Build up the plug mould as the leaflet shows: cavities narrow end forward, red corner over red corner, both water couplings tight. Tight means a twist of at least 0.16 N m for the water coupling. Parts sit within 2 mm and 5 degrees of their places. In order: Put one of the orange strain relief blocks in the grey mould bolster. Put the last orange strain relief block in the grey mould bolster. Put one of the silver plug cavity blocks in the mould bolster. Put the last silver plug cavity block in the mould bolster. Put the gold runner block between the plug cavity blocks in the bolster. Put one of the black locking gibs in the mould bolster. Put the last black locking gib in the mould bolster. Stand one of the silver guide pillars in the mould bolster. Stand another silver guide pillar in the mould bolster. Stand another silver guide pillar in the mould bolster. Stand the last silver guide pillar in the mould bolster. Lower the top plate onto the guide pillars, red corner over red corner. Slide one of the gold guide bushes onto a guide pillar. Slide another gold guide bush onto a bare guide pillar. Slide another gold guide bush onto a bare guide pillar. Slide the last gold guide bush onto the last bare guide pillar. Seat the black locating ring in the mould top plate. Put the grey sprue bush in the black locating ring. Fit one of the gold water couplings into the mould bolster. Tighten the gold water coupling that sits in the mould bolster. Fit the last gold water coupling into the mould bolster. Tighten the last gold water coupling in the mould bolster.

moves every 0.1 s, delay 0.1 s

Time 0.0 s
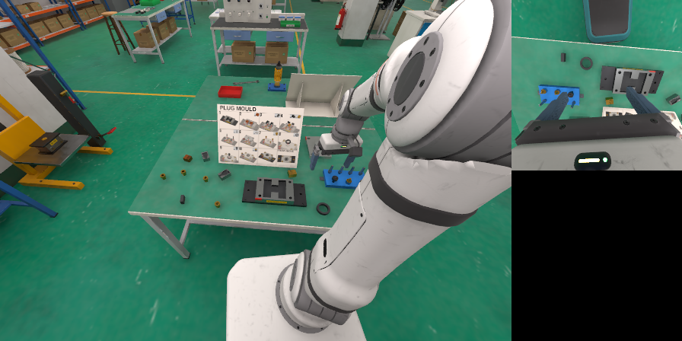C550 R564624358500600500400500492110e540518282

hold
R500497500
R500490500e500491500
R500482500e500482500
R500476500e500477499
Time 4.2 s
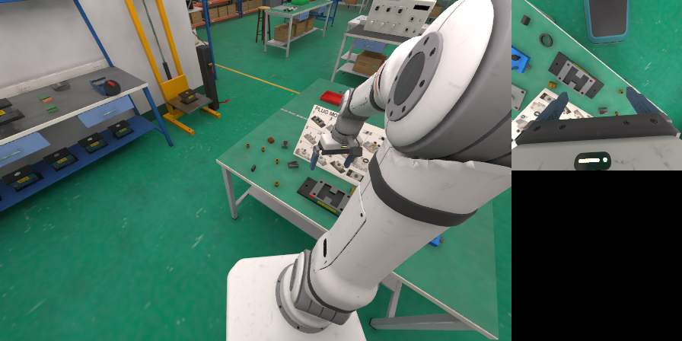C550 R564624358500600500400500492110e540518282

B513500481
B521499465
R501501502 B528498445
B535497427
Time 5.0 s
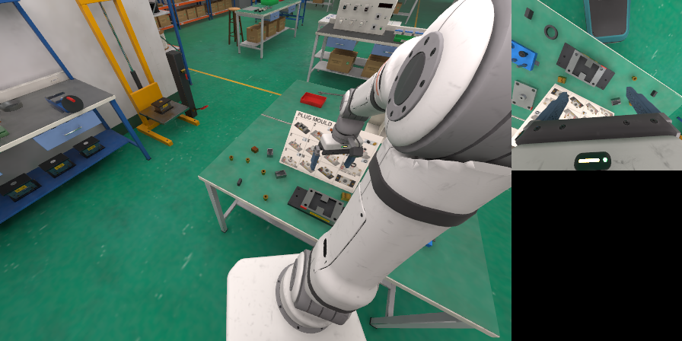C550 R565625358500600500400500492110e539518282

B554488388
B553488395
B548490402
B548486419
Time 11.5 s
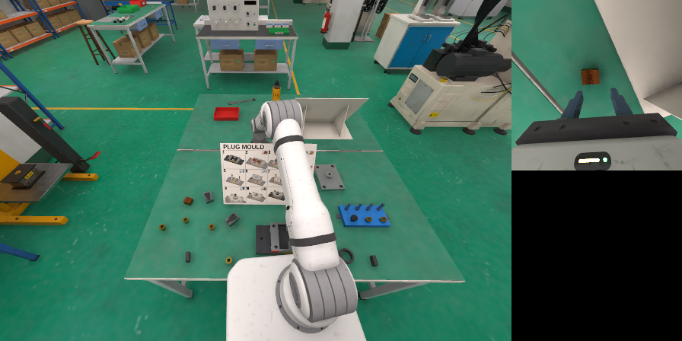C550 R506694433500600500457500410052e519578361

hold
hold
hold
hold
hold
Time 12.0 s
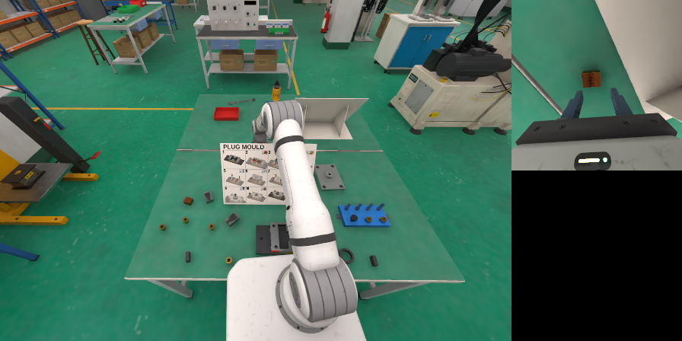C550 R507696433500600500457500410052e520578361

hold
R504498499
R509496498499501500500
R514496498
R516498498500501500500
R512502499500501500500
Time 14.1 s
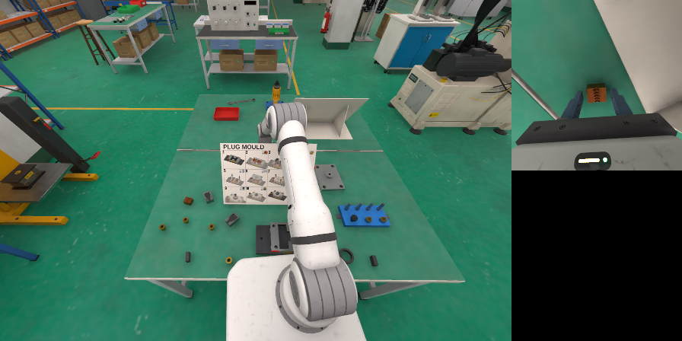C550 R513700432500600499456500410052e523581363

R500499500501500500460
R500499500501500500460
R500499499500500500460
R500500499499500500460
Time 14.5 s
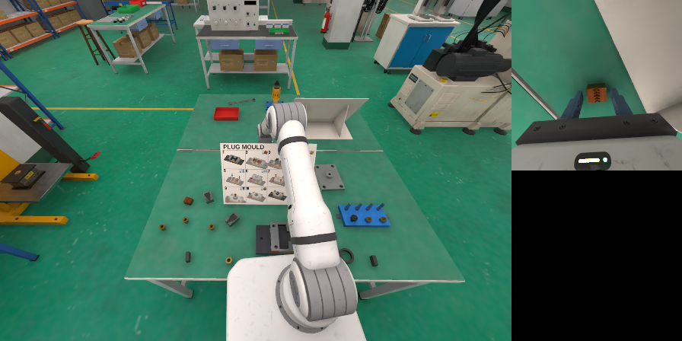C550 R513700432500600501455500410049e523580363

R500500500500500500460
hold
hold
hold
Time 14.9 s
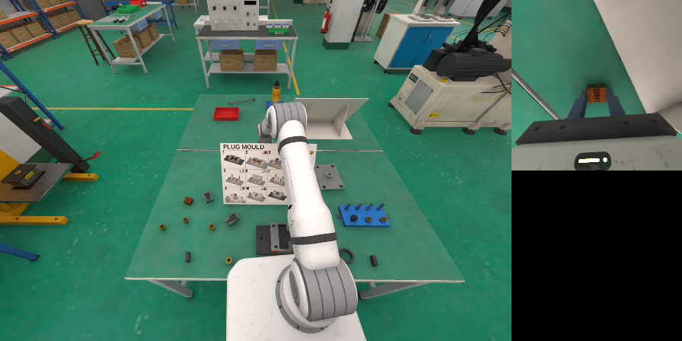C550 R513700432500600500455500410035e523580363

R500493500
R500484500
R500468500
R500455499
R500446500
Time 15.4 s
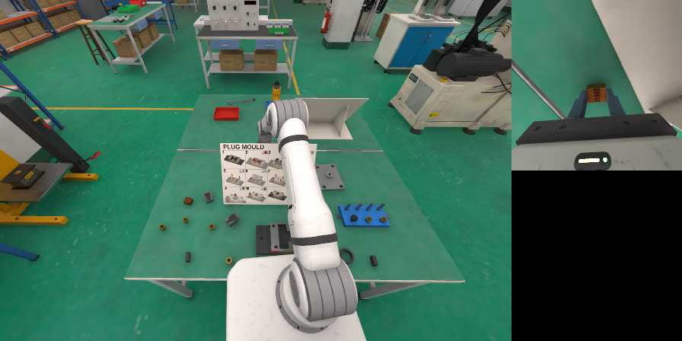C550 R513694432500600500455500410035e523576361

R500445499500499500500
R500444499
R500444498499499500500
R500443496499499500500
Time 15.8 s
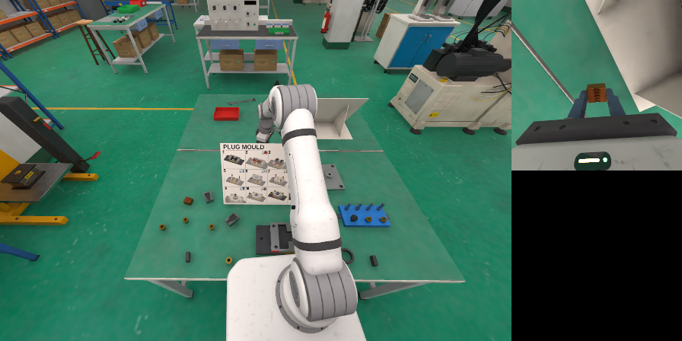C550 R513672432500600501456500410035e524563354

R500444493500499500500
R500445490500499500500
R500446485500498500500
R500451478
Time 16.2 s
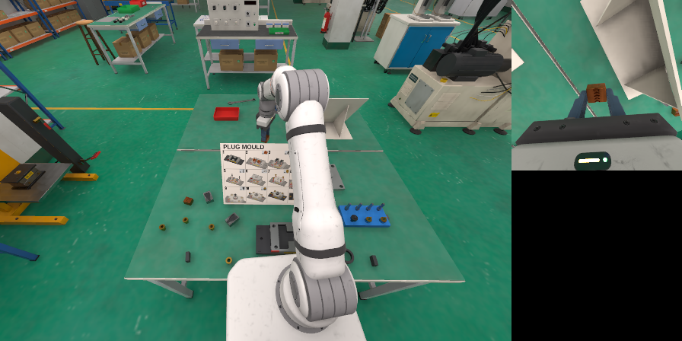C550 R513649429500600500458500409035e525552345

R500457468500499500500
R500468458500499500500
R500479450
R500491446499499500500
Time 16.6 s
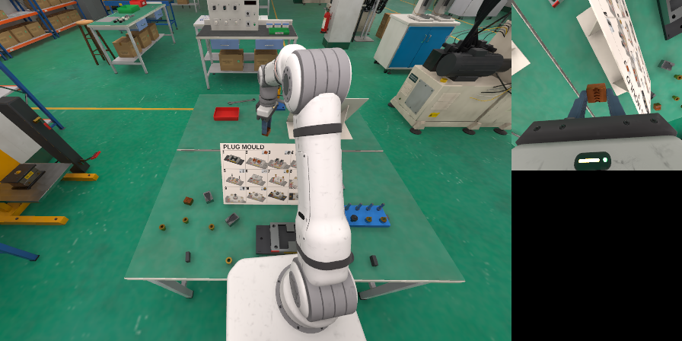C550 R513631417500600501459501409035e527539331

R500498445499498500500
R500504445
R500508445
R500515447499499500500
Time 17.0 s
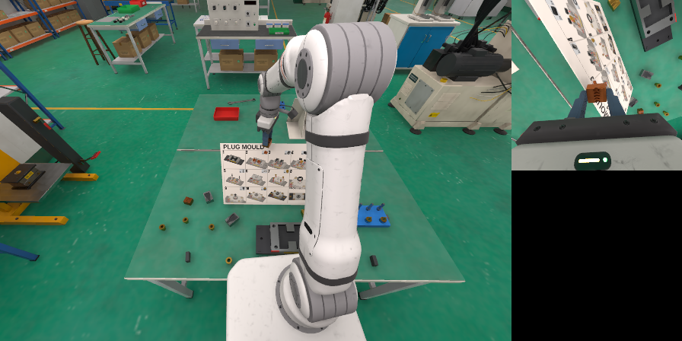C550 R513630395500600501461500408035e528528313

R500522450
R500531456500498500500
R500538463
R500545471
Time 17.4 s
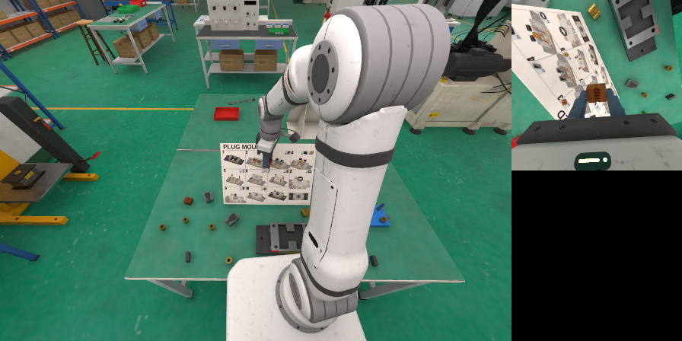C550 R513639374500600501463500407035e529523302

R500549479499499500500
R500550486
R500546490
R500539494
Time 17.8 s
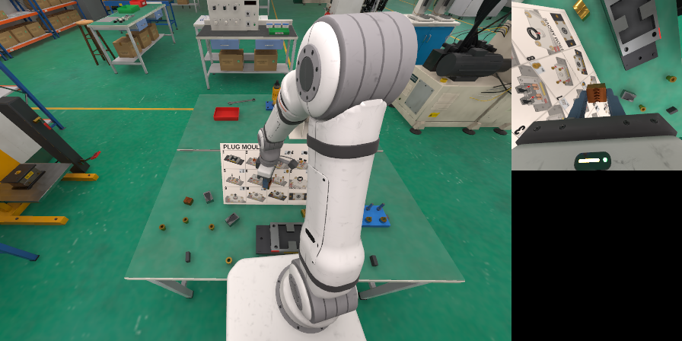C550 R513659364500600500464500407035e526526310

R500530497
R500520499
R500512500
R500505500
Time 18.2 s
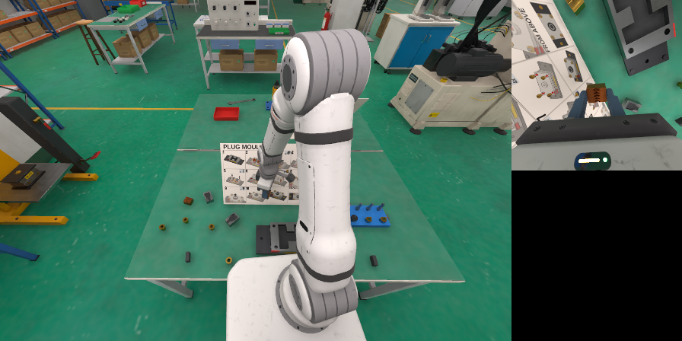C550 R513673362500600500464500407035e524532320

hold
hold
B499500499
B494500491
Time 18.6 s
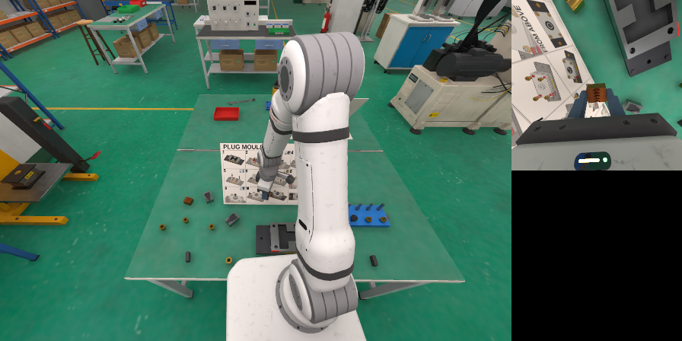C550 R513674363500600500464500407035e523533322

B484500477
R501498498 B473501457
B463501438
R502499499 B456501422
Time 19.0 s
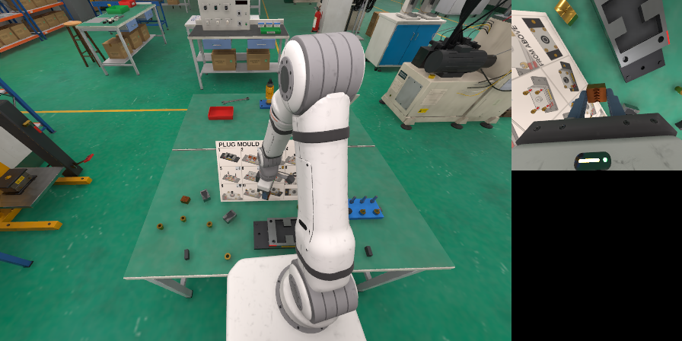C550 R513674363500600500464500407035e522533323

B451502408
R501499500 B450502397
B452503394
B457502396
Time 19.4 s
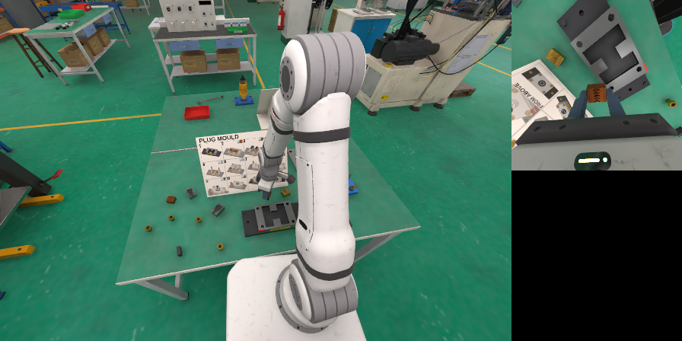C550 R513674363500600500464500407035e522533324

B465501405
B475502420
R499500501 B487502442
hold
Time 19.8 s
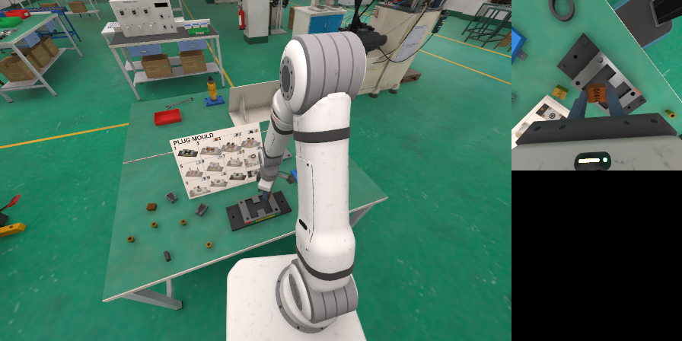C550 R513674363500600500464500407035e522533323

R499500501
hold
R498499498
hold
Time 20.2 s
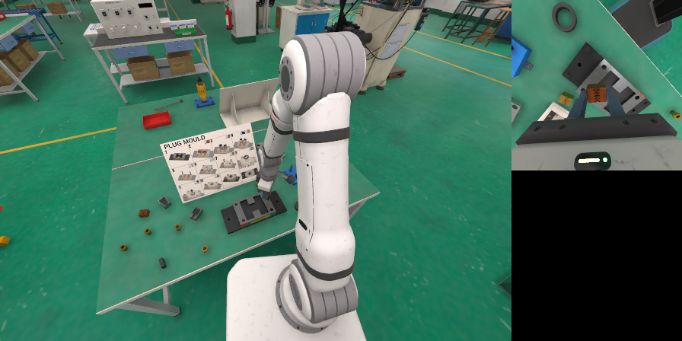C550 R513674363500600500464500407035e524532321

hold
hold
hold
hold
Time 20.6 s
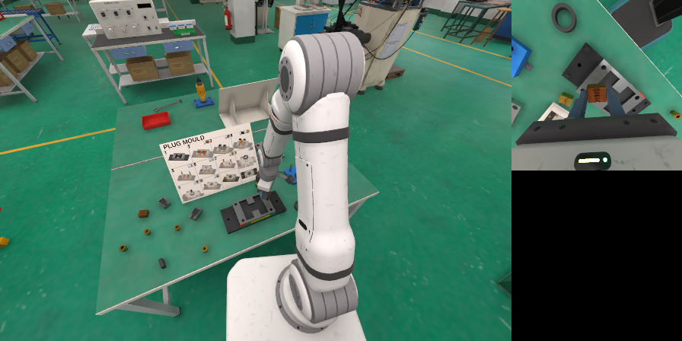C550 R513674363500600500464500407035e523533322

B500500500
B498500507
B495500523
B491500545
R499499499 B488500563
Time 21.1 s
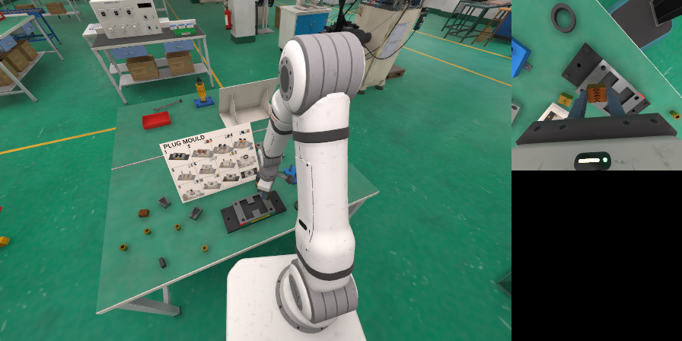C550 R513674362500600500464500407035e523533321

R498499499 B487500573
B489501571
B493502559
hold
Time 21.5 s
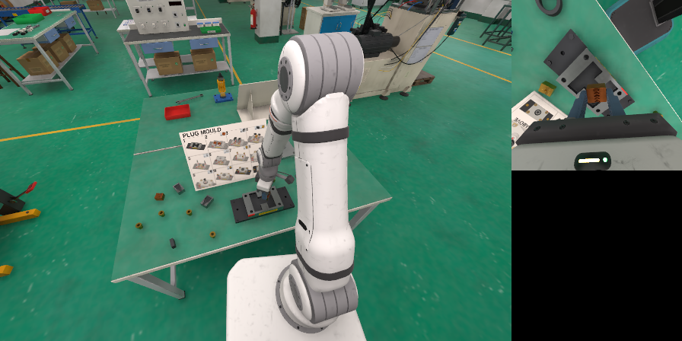C550 R512674363500600500464500407035e523533322

hold
R501500501
R502499500
hold
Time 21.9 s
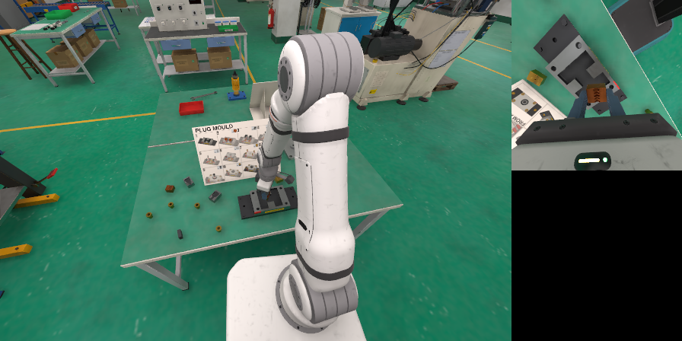C550 R512674362500600500464500407035e523533321

hold
hold
hold
R500502499500505500500 B500500500
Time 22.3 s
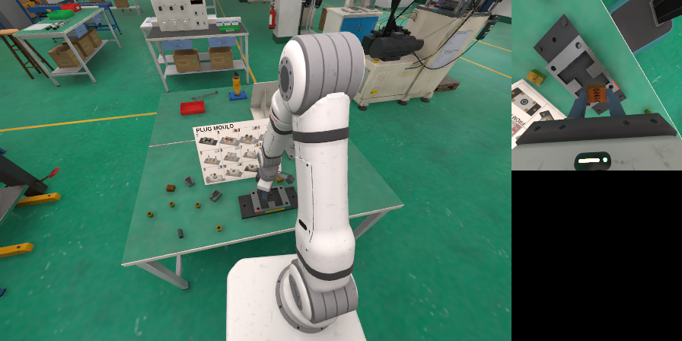C550 R513674363500600500464500407035e523533321

R499505498500511500500
R499507497500520500500
R499508497500528500500
R499508496500533500500
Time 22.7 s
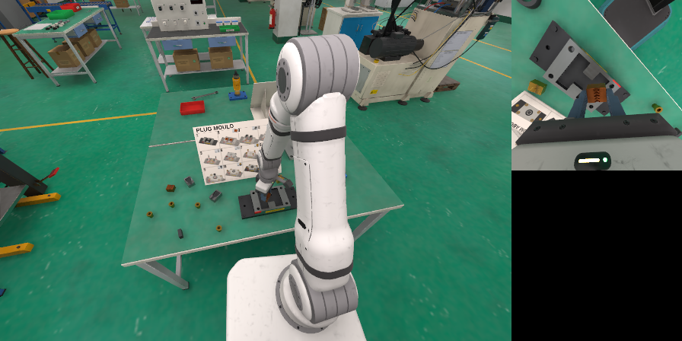C550 R513677362500600500445500416035e523533323

R499509496500535500500
R499509497500535500500
R499509497500534500500
R499508497500529501500
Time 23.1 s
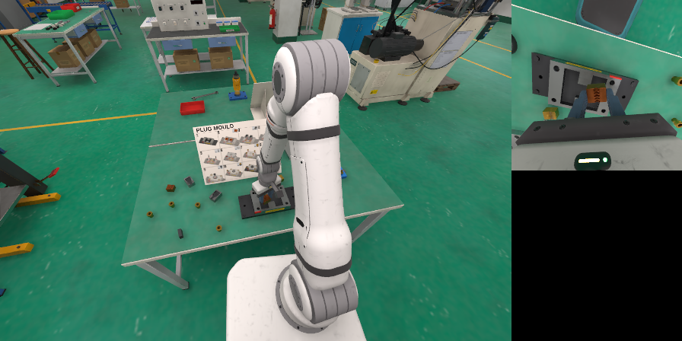C550 R512681361500600500412500452035e521536326

R499508497500523501500
R499507498500514500500
R499506499500506500500
R500504500
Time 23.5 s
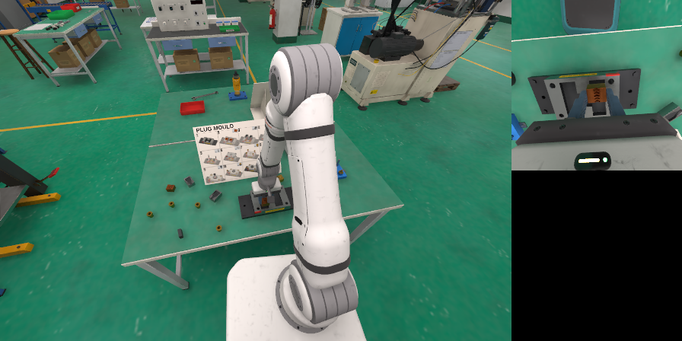C550 R512684360500600500402500479035e520538329

hold
R500499500
hold
hold
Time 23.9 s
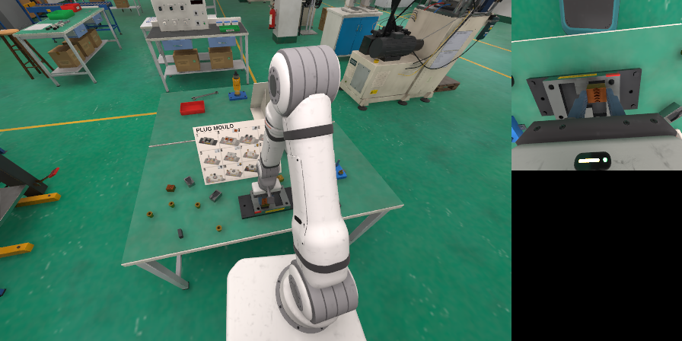C550 R512685360500600500402500480035e520539330

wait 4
R500504500
R499509499
R499510500500500499500
R500509500
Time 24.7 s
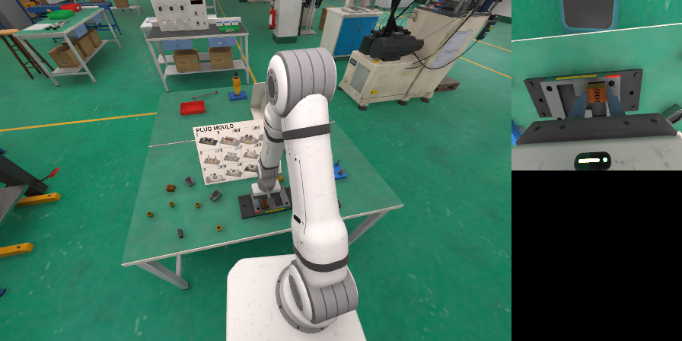C550 R511688359500600500402500479035e520540331

R500508499
R500508498
R500507499
R500506499
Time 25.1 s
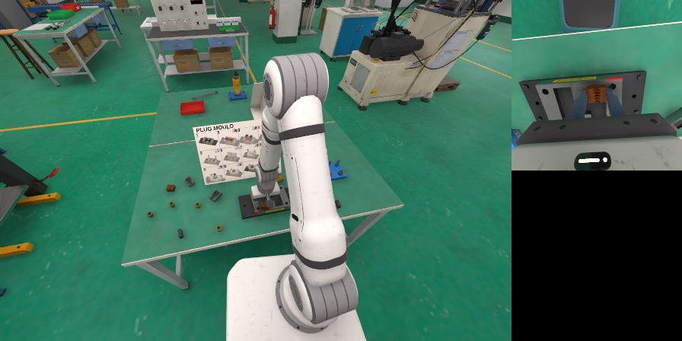C550 R511691359501600500402501479035e518543334

hold
R500501499
hold
hold
R500501499500500500510
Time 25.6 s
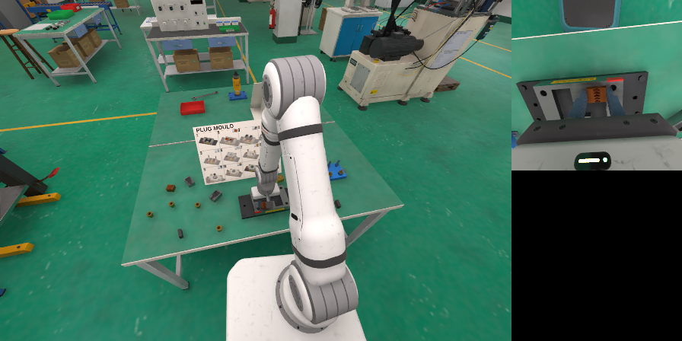C550 R511693359501600500402501479035e518544336

hold
hold
hold
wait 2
R500492500
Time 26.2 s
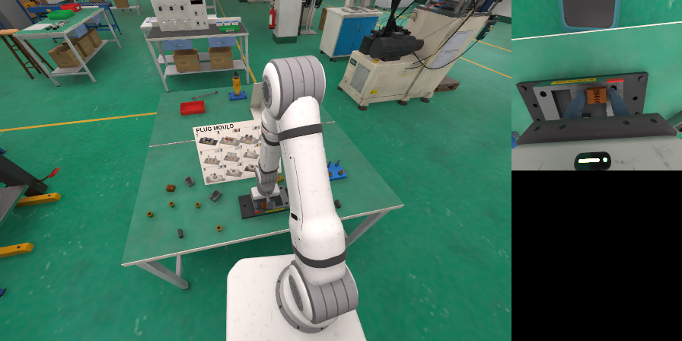C550 R511693359501600500402501479045e518544336

R499484500500500500506
R490475502
R478472505500501500500
R463475509500502500500
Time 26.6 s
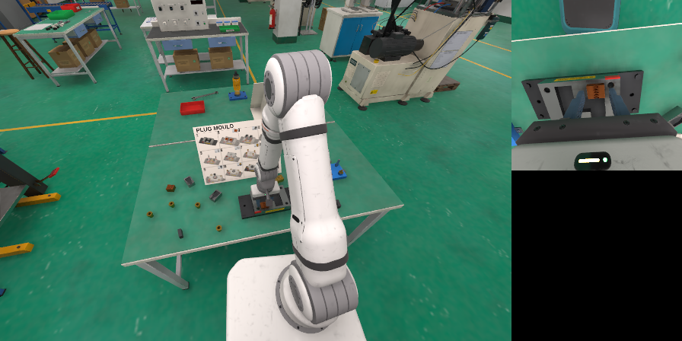C550 R510687359501600500402501479045e518540331

R452483512500503500500
R447491514500504500500
R446496514500504501500
R445500513500504501500
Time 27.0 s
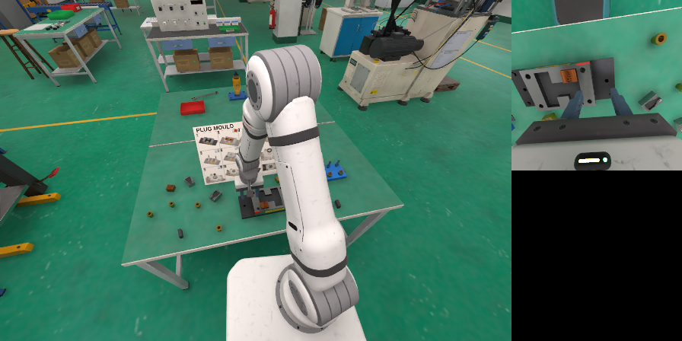C550 R492679364501600500401501483051e510538325

R445501513500504501500
R445503514500504501500
R446503514500504501500
R446503514500504500500
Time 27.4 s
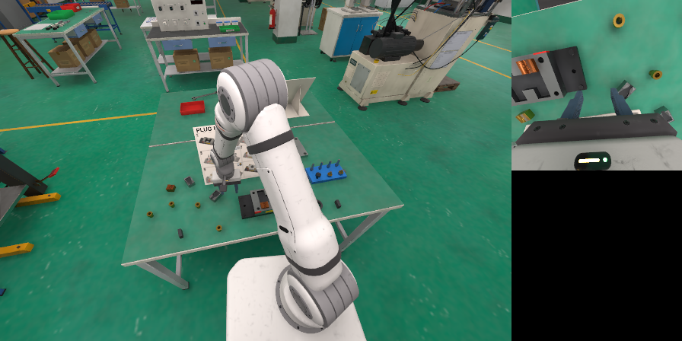C550 R469680370501600500401501489051e498544327

R445503514500504500500
R445503514500504501500
R446503513500504501500
R446502513500504501500
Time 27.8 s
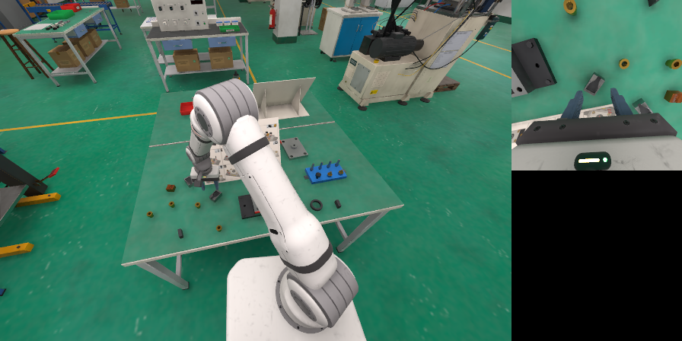C550 R446681376501600500400501495051e487553329

R445503514500504501500
R445503514501504501500
R446505514501504500500
R446507513500504500500
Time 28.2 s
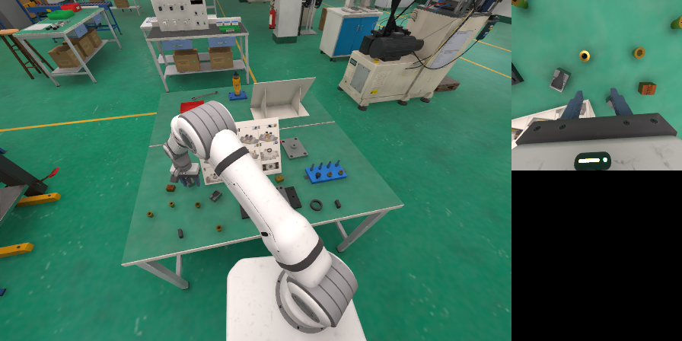C550 R424682381500600500400500501051e475565330

R447510513500504501500
R451514513500504501500
R457518511
R468522508
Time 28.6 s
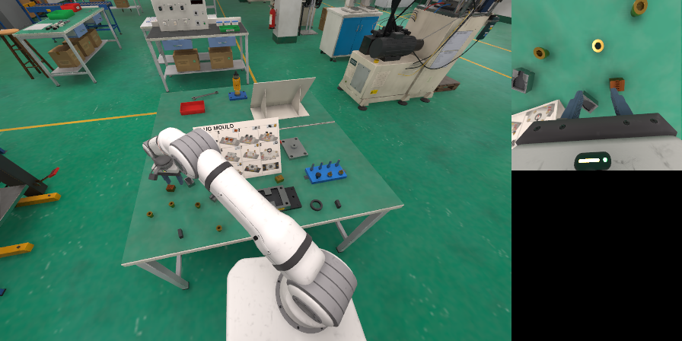C550 R402686387501600500400501507051e464585333

R478523506501501501500
R489518503
R496512502
hold
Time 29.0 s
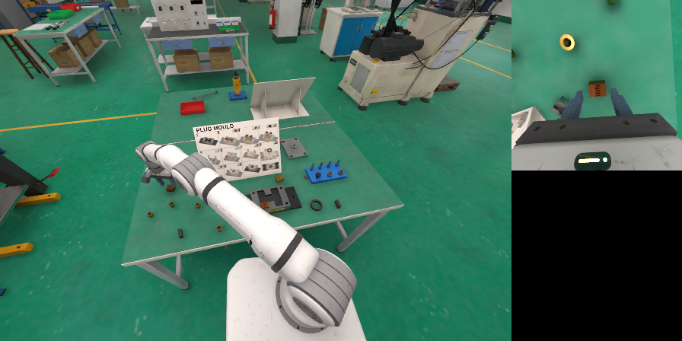C550 R392695389501600500400501509051e459604334

R500501500
R500500500
R500500500
hold
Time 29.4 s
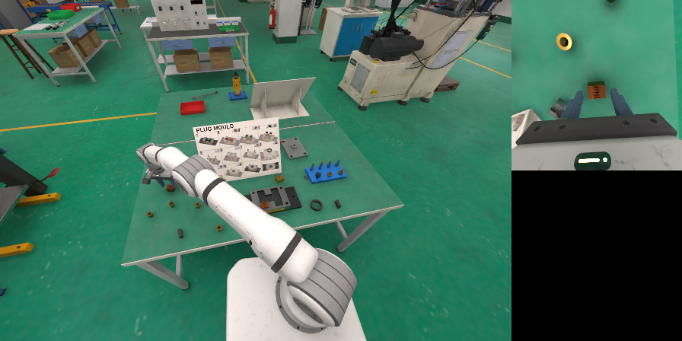C550 R392697389500600500400500509051e459605334

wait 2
R500504500500499500500
R500509501
R501511501
R501509500
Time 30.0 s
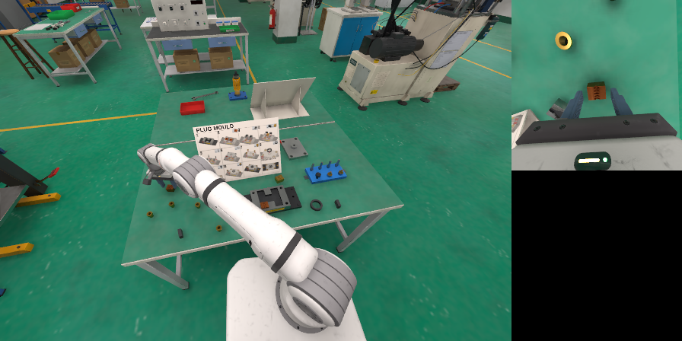C550 R392698390500600500400500508051e459607334

hold
R500501500
hold
R500500500500500500460
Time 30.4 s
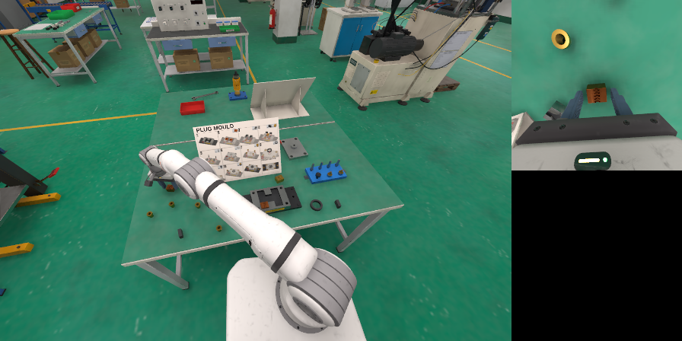C550 R392701390500600500400500508051e459608334

R500500500500500500460
R500500500500500500460
R500499500500500500460
R500499500500500500464
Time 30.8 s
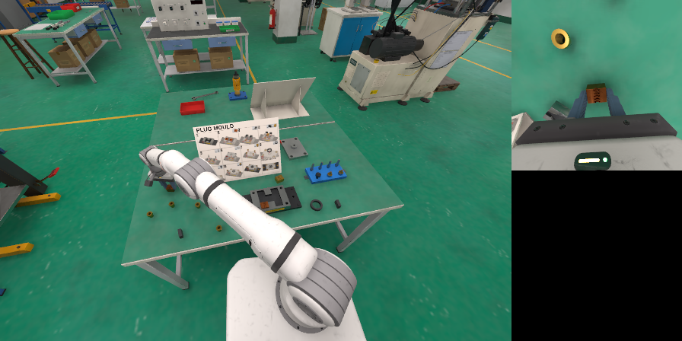C550 R392701390500600500400500508036e459609334

hold
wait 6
R501491499
R504483499
R515474497500499500500
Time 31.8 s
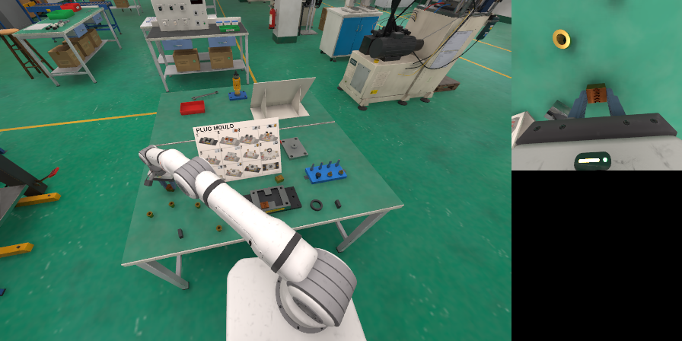C550 R392699389500600500400500508035e459608334

R529470494
R542471492500498500500
R550477490500497500500
R554484489499496499500
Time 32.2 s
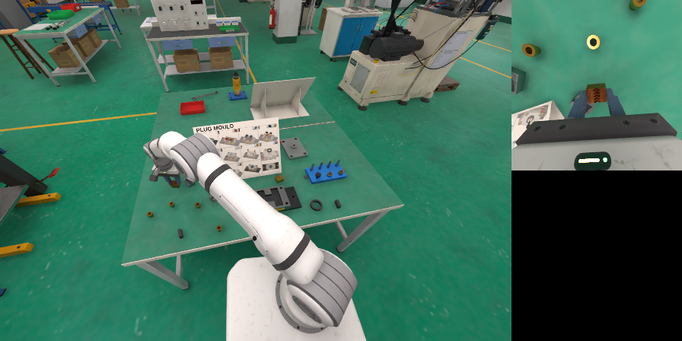C550 R405688387500600501400500505035e464586334

R555488489499497499500
R555491489500497499500
R555493489500496500500
R556494489500496500500
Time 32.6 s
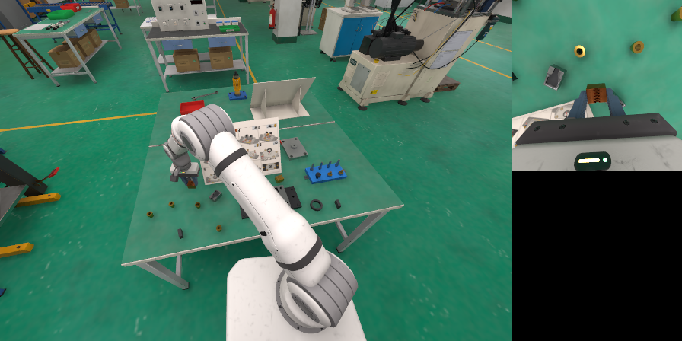C550 R428684383500600501400500501035e476566332

R556494489499496499500
R555494489500496499500
R555494489500497499500
R556494489500497499500
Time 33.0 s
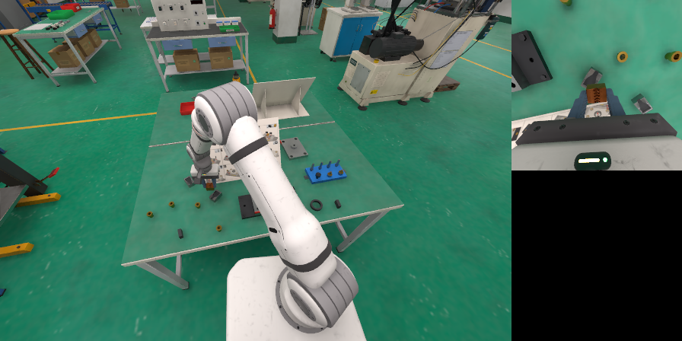C550 R451682378500600501400500495035e488554330

R556493489499496500500
R555493489500496500500
R555494489500497499500
R555494489500497499500
